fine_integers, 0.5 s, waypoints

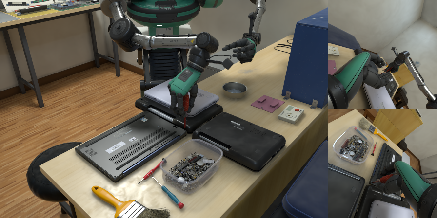R 583 4 96, -8 4 -100, 52 -85 -7, 9, tips 15 33 124, 24 57 125, 6 58 124, -10 43 56, -22 42 51. L 363 211 207, 37 -93 -2, -93 -36 -3, 42, tips 15 -18 124, 23 -75 126, 6 -75 125, -10 -40 66, -21 -39 60. Base. Camera 1373 -137 584, -85 8 -51, 11 99 -2
58296,420,9632,-29652,-8453,1000,931,1547,3301,12399,2362,5712,12475,558,5751,12441,-983,4349,5583,-2159,4229,5058,36276,21132,20689,14871,-10495,14894,4179,1451,-1808,12449,2322,-7485,12555,588,-7489,12541,-1017,-4043,6609,-2140,-3876,5964,0,0,0

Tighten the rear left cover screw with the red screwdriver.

58234,453,10169,-28301,-12458,1189,57,1708,4805,11897,2237,5124,12269,549,5007,12123,-994,4358,5571,-2118,4236,5049,36320,21126,20671,14873,-10494,14887,4202,1455,-1816,12451,2321,-7490,12553,586,-7495,12537,-1022,-4052,6563,-2108,-3878,5962,3,-2,-1
